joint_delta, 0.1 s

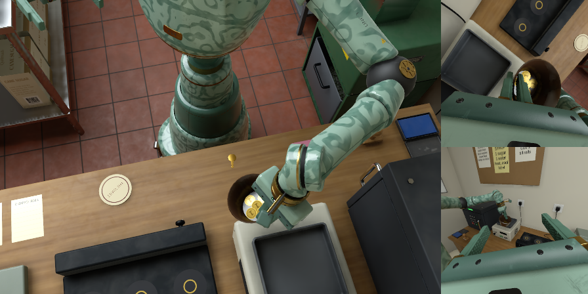R joints 34 33 -19 136 -117 63 -36, 368 -43 511, 30 95 -7, 93 -28 22, 110. L joints 26 68 -18 100 -138 101 -34, 445 452 266, 28 -11 -95, -33 -94 1, 9. Torso joints 538. Camera 670 481 1100, -34 -21 -92, -54 84 0

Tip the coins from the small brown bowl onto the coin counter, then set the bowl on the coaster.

L558523447423478519425491
